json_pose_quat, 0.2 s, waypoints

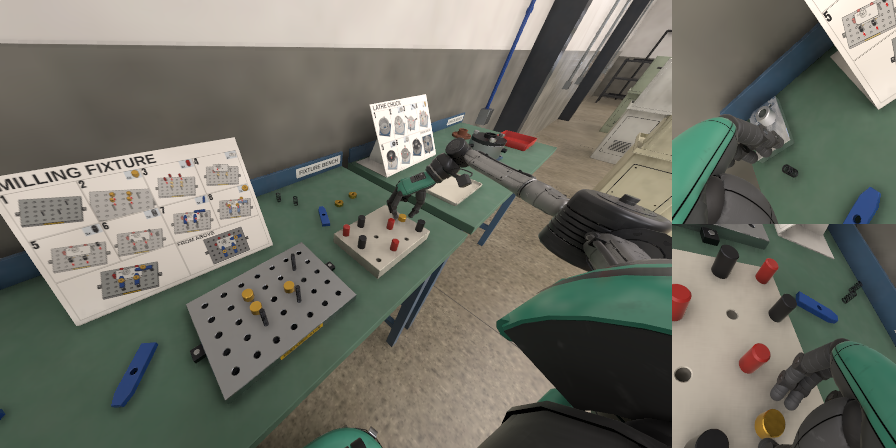R 513 -488 60, 0 0 -100, 49 87 0, 32, tips 15 23 124, 24 70 125, 6 70 126, -10 40 66, -21 39 59. L 384 424 178, 1 -1 -100, -98 -17 -1, 96, tips 15 12 123, 21 -106 124, 4 -106 125, -13 -107 122, -28 -104 102. Base. Head -26 35. Camera 120 -39 476, 67 -36 -65, -44 -90 4
{"right": {"position": [0.513, -0.488, 0.060], "rotation": [0.000, 0.256, 0.967, 0.001], "gripper": 0.032, "thumb": [0.015, 0.023, 0.124], "index": [0.024, 0.070, 0.125], "middle": [0.006, 0.070, 0.126], "ring": [-0.010, 0.040, 0.066], "little": [-0.021, 0.039, 0.059]}, "left": {"position": [0.384, 0.424, 0.178], "rotation": [0.001, 0.766, -0.643, 0.006], "gripper": 0.096, "thumb": [0.015, 0.012, 0.123], "index": [0.021, -0.106, 0.124], "middle": [0.004, -0.106, 0.125], "ring": [-0.013, -0.107, 0.122], "little": [-0.028, -0.104, 0.102]}, "base": [0.000, 0.000, 0.000], "head": [-0.462, 0.619]}

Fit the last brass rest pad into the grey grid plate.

{"right": {"position": [0.513, -0.488, 0.052], "rotation": [-0.004, 0.256, 0.967, 0.001], "gripper": 0.027, "thumb": [0.015, 0.028, 0.123], "index": [0.024, 0.067, 0.125], "middle": [0.006, 0.067, 0.125], "ring": [-0.010, 0.041, 0.065], "little": [-0.021, 0.038, 0.059]}, "left": {"position": [0.384, 0.424, 0.177], "rotation": [0.001, 0.764, -0.646, 0.005]}, "head": [-0.452, 0.606]}
